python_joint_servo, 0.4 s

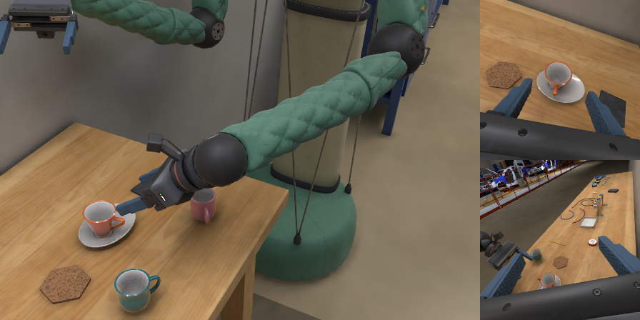R joints 18 -1 16 104 45 -65 135, 884 -276 346, 84 48 -26, 50 -87 1, 110. L joints 43 11 -38 57 -98 65 -72, 950 -26 132, 10 -80 -59, -99 -12 0, 80. Torso joints 930. Camera 1545 451 767, -73 -33 -60, -43 90 3
right.servo_j([0.320, -0.019, 0.271, 1.821, 0.792, -1.135, 2.354])
right.gripper.move(0.110)
left.servo_j([0.746, 0.192, -0.664, 0.990, -1.711, 1.128, -1.259])
left.gripper.move(0.080)
torso.move(0.930)

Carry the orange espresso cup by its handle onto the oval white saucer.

finish()
